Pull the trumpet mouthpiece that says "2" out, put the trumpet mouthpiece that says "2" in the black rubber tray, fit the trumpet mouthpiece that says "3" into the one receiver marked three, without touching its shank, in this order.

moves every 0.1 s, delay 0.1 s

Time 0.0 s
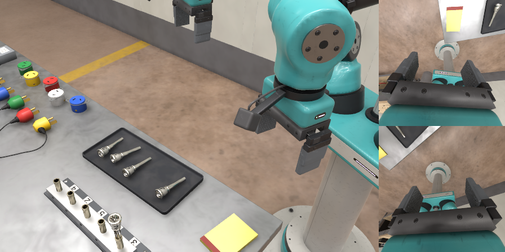C539 R501592453500600499454500589094 L538597356500600500454500589094

hold
R499502497499499501500
R497504492499498503493
R493508484497496506500
R488513474495494510492
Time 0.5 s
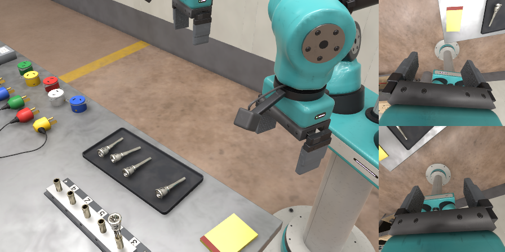C539 R500593450497600498452500588087 L538597356500600500454500589094

R484518465493492513500
R482521457491490515493
R481523453490488515500
R481523451489488514492
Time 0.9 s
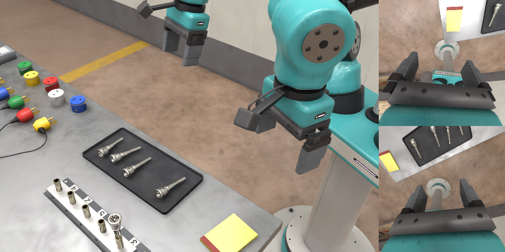C539 R493601434479597485441499581072 L538597356500600500454500589094

R480523450488487514500
R481523451487487513493
R481523450486487512500
R481522450485486511493
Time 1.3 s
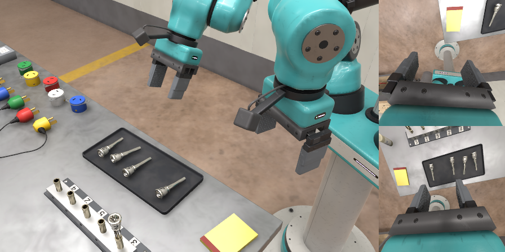C539 R484611413466587464427499568057 L538597356500600500454500589094

R482522451485486510500
R482522452485486510492
R482522450484486509500
R482521451483486508500
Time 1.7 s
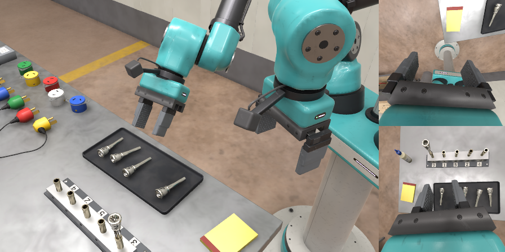C539 R477621391464571439414501551042 L538597356500600500454500589094

R482522451483486507500
R483525451484486507500
R485525457486489506500
R487524463489492505500
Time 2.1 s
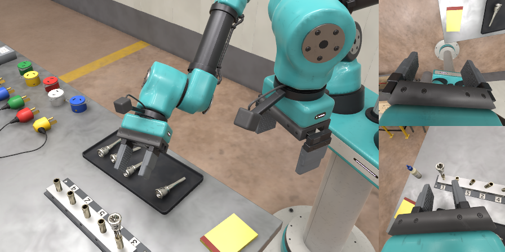C539 R470631370472551419406501533042 L538597356500600500454500589094

R491517475493495503500
R495512485
R498505494498499501500
hold
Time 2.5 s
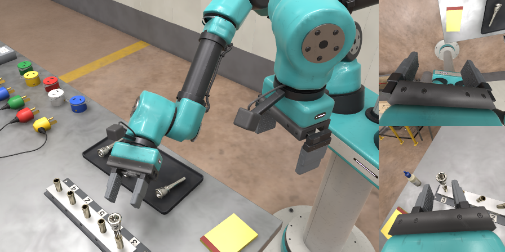C539 R467638361476543413404500527042 L538597356500600500454500589094

hold
hold
R499500500500500500494
R499500498
R498501495
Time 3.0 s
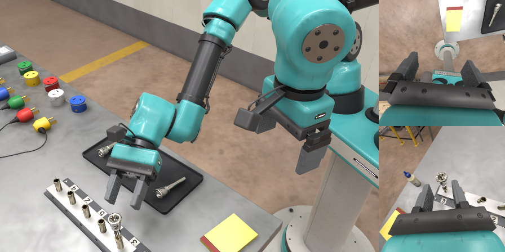C539 R467638361476542413404500526042 L538597356500600500454500589094

R497502490
R495504486
R495505485
R495504486
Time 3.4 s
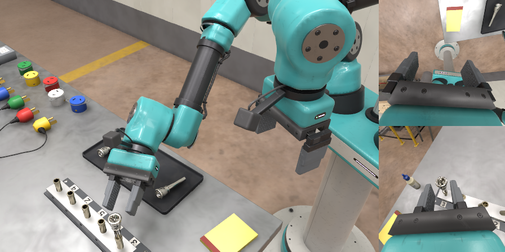C539 R465639356476542413404500526036 L538597356500600500454500589094

R497503489
R498502493
hold
hold
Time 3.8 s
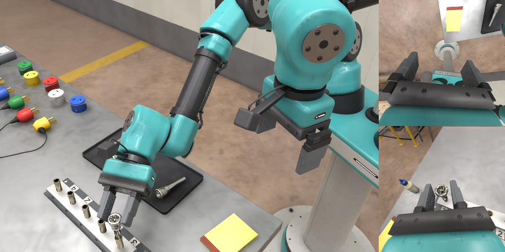C539 R464641352476542413404500526036 L538597356500600500454500589094

hold
R500500500500500500479
hold
hold
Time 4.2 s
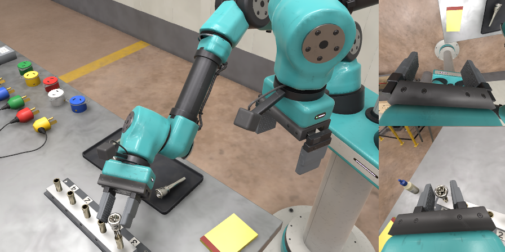C539 R464641352476542413404500526035 L538597356500600500454500589094

hold
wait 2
R500498500
R500495500
R500490500
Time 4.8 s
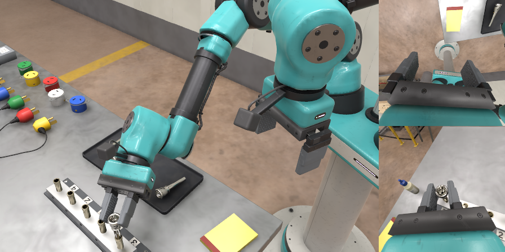C539 R464641351476543413404500526026 L538597356500600500454500589094

R499484500
R500484500
R500487500
R500490500
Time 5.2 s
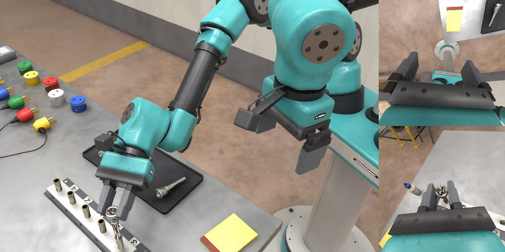C539 R464635351476542413404500526026 L538597356500600500454500589094

R500494500
hold
R500499500
hold
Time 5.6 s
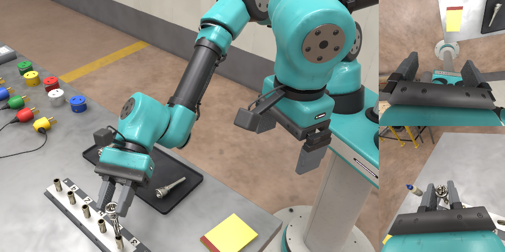C539 R464632351476542413404500526026 L538597356500600500454500589094

hold
R500496501500501500500
R500491504501502500500
R501490510505505499500
R502494517509508499500
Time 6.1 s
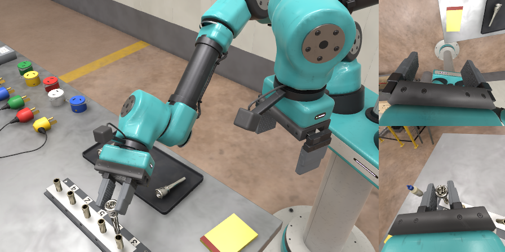C539 R464630352475543413404500528026 L538597356500600500454500589094

R503502525514511498500
R503511530517513498500
R502511526514511498500
R505510519510507498500
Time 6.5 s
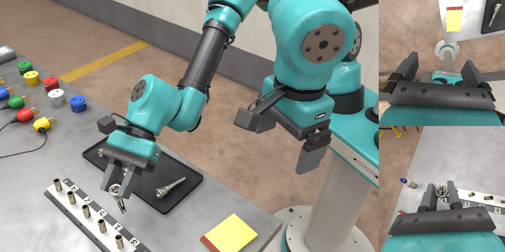C539 R464631362464559428409496542026 L538597356500600500454500589094

R505510515509505497500
R504507514509504497500
R503506514509504497500
R504510521512507496500
